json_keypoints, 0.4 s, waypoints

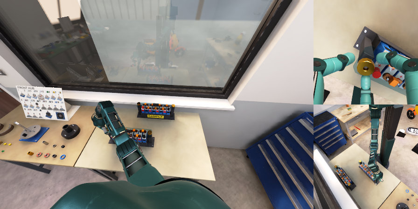R 222 551 1006, 0 0 -100, 50 -87 0, 42, tips 0 -30 152, 25 15 152, -25 15 152. Base. Head 34 46. Camera 97 46 1651, 57 39 -72, 56 -83 0
{"arm": {"points": [221.3, 550.6, 1126.0, 206.1, 578.0, 1006.1, 237.0, 524.3, 1005.9], "thumb": [0.0, -29.8, 152.1], "index": [25.2, 14.6, 152.1], "middle": [-25.1, 14.5, 152.1]}, "base": [0.0, 0.0, 0.000], "head": [0.599, 0.801]}

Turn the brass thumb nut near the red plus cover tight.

{"arm": {"points": [227.4, 562.1, 1125.3, 211.9, 588.0, 1005.1, 242.6, 534.3, 1005.5], "thumb": [0.0, -29.9, 152.1], "index": [25.1, 14.0, 152.1], "middle": [-24.8, 14.4, 152.0]}, "base": [0.1, 0.0, 0.000]}
